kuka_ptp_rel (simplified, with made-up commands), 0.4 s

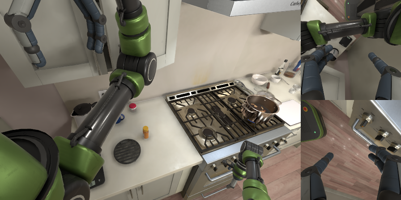R joints 2 34 46 4 -116 1, 605 -227 30, 8 4 -100, 99 -7 8, 87, tips 0 -53 146, 12 51 147, -12 51 147. L joints 4 92 110 13 112 0, 274 272 811, -12 9 -99, -99 12 13, 87, tips 0 53 146, 12 -52 147, -12 -52 147. Torso joints 816. Camera 112 37 914, 67 33 -67, 44 -90 0

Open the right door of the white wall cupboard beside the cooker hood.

R: PTP_REL {A1 2.92, A2 -7.53, A3 14.71, A4 7.07, A5 0.71, A6 1.97}
R: GRIP(52.6)
R: SET_thumb({thumb_x 0.0, thumb_y 13.7, thumb_z 0.0})
R: SET_index({index_x 0.0, index_y -14.0, index_z -0.1})
R: SET_middle({middle_x 0.0, middle_y -14.0, middle_z -0.1})
L: PTP_REL {A1 -3.34, A2 -17.29, A3 6.37, A4 11.52, A5 -0.30, A6 4.92}
L: GRIP(72.7)
L: SET_thumb({thumb_x 0.0, thumb_y -6.3, thumb_z -0.5})
L: SET_index({index_x 0.0, index_y 3.9, index_z 0.0})
L: SET_middle({middle_x 0.0, middle_y 3.9, middle_z 0.0})
